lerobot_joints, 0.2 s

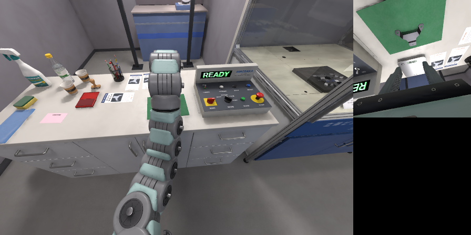R joints -36 26 30 17 25 -37 -3, 852 0 170, 61 0 -79, 0 100 0, 56. Torso joints 145. Base. Camera 295 -6 566, 62 -5 -79, -8 -100 0
{"j1.pos": -35.7, "j2.pos": 25.9, "j3.pos": 29.9, "j4.pos": 16.8, "j5.pos": 24.6, "j6.pos": -37.1, "j7.pos": -2.6, "grip.pos": 51, "t1.pos": 144.6, "forward.pos": 0.0, "left.pos": 0.0, "turn_left.pos": 0.0}

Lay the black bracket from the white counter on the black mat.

{"j1.pos": -35.6, "j2.pos": 25.8, "j3.pos": 29.9, "j4.pos": 16.8, "j5.pos": 24.7, "j6.pos": -37.1, "j7.pos": -2.7, "grip.pos": 51, "t1.pos": 144.6, "forward.pos": 5.1, "left.pos": 14.1, "turn_left.pos": -0.1}
